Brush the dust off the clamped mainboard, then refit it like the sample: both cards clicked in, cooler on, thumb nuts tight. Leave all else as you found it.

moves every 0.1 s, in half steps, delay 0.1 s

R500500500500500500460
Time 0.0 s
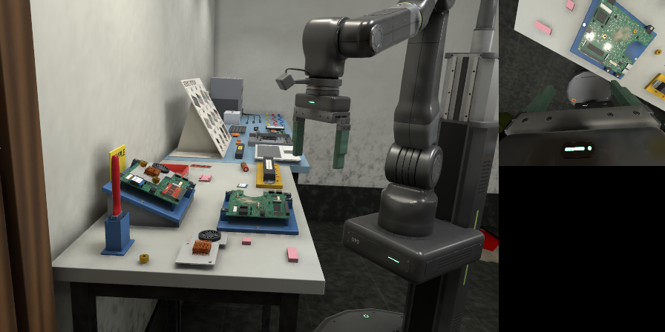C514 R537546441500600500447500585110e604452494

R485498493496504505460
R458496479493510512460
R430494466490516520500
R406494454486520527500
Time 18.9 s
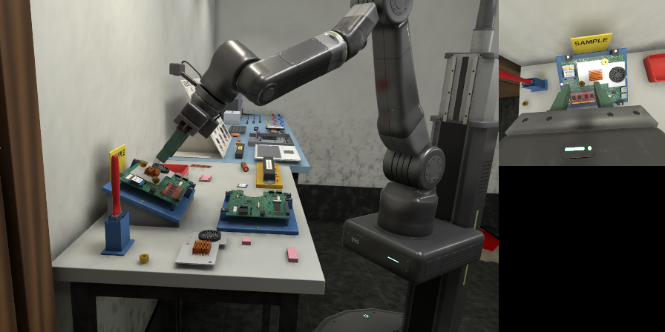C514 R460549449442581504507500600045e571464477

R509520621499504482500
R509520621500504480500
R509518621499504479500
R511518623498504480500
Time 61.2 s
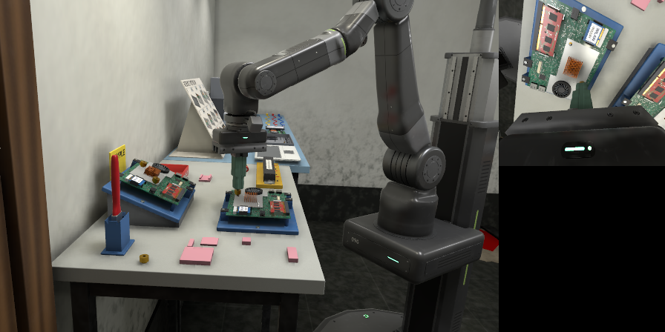C514 R498567460500600500415500448000e574461483

R502498501500390500500
R500500500500390500500
R502500501500392500500
R503498500499392502500
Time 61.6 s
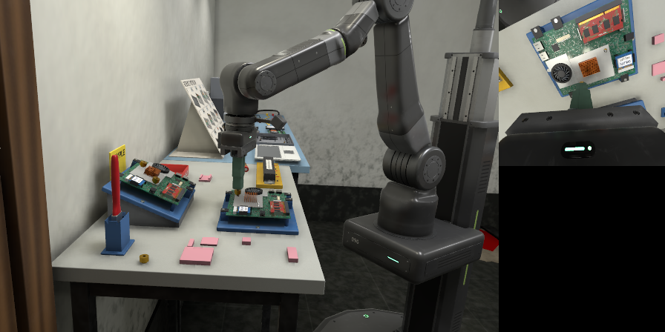C514 R498568460500600501480501402000e574461483

R503502500499416502500
R502508501500458500500
R502508501
R502504501
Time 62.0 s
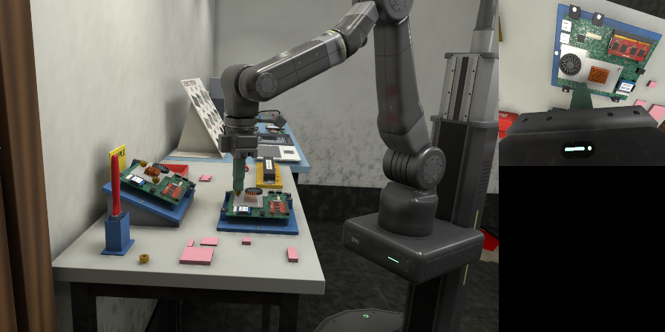C514 R498568460500600500529500404000e574462483

hold
hold
R502504501500550500500
R502504501500600500500
R502504501500620500500
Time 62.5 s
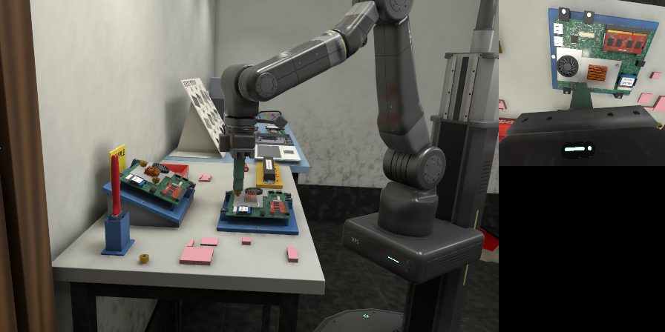C514 R498568460500600500505500400000e574462483

R502504501500622500500
R502504501500622500500
R502504501500622500500
R502504501500622500500
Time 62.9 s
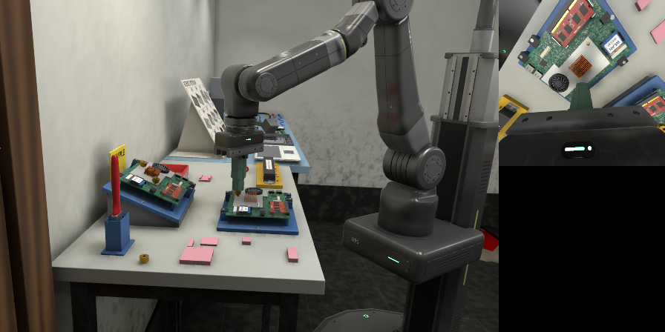C514 R498568460500600500426500433000e574462483

R502504501500622500500
R503504502498622499500
R503504502498622499500
R503504502501622498500
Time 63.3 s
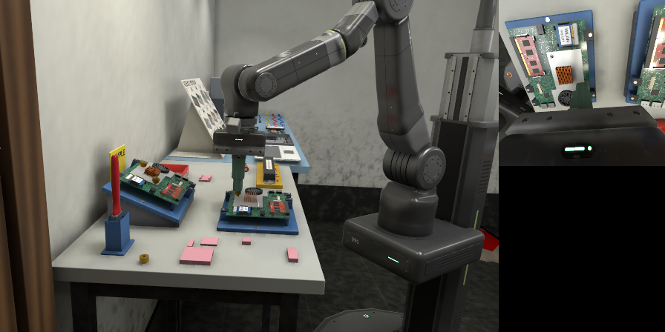C514 R497568460500600499401500517000e574462483

R503504502501622498500
R504504501500622500500
R504504501500622500500
R504504501498622499500
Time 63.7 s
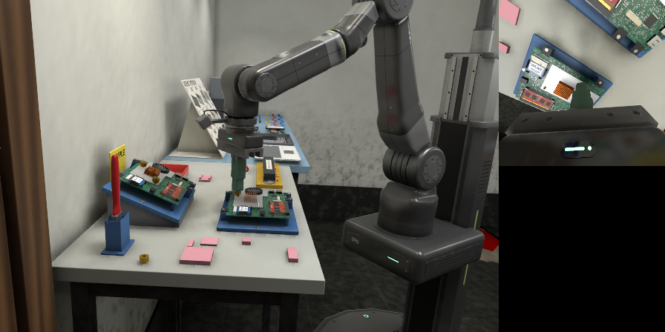C514 R497568460499600500451500587000e574462483

R504504501498622499500
R503504500500622500500
R503504500500622500500
R503504500498622499500
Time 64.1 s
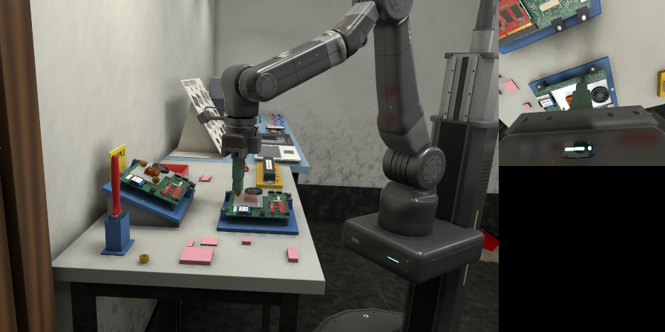C514 R497569460499600500538500593000e574462483

R503504500498622499500
R503504500498622499500
R503504500500622500500
R503504500500622500500
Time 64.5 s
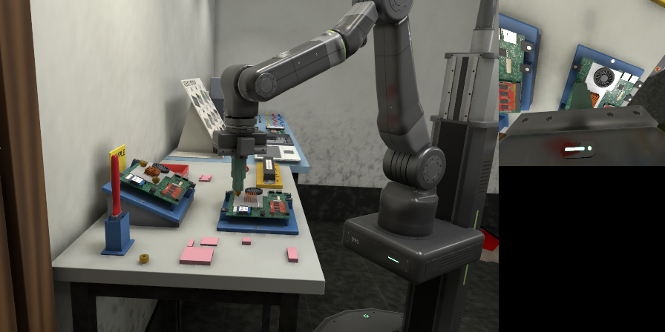C514 R498569460500600500596500528000e573462483

R503504500500622500500
R503504500500622500500
R503504500500614500500
R502504501500574500500
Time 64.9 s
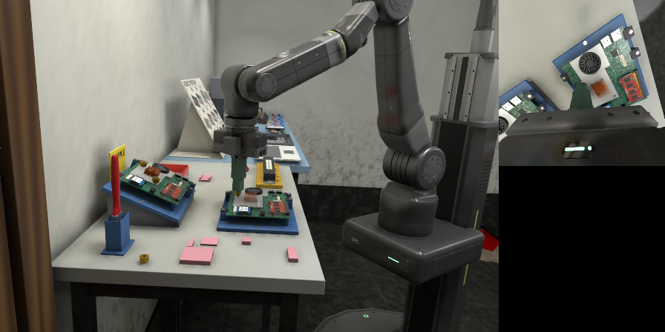C514 R498569460500600500582500443000e573462483

hold
R502504501500506500500
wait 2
R502498501
R502492501500494500500
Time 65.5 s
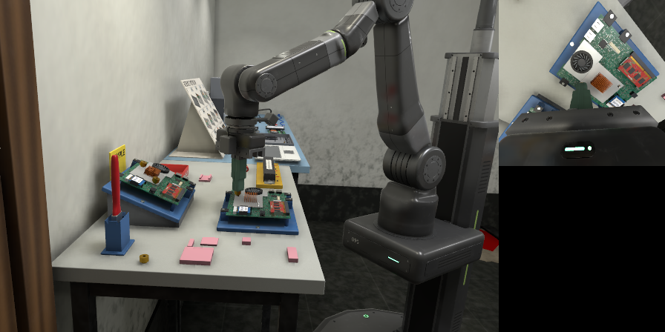C514 R498569460500600500568500427000e573462483

R500492500500452500500
R503494500500406500500
R503498500500384500500
R502498501500380500500
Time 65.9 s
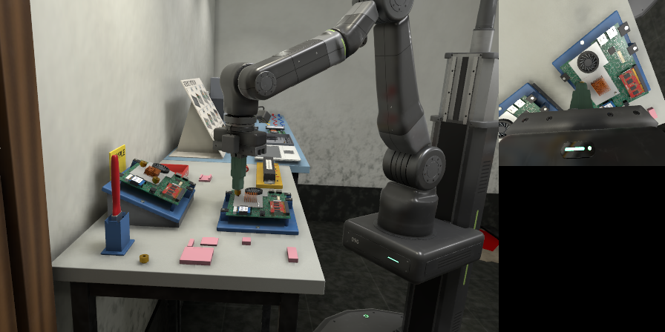C514 R498568460500600500589500455000e574461483

R502500501500382500500
R502500501500382500500
R502498501500380500500
R502498501500380500500
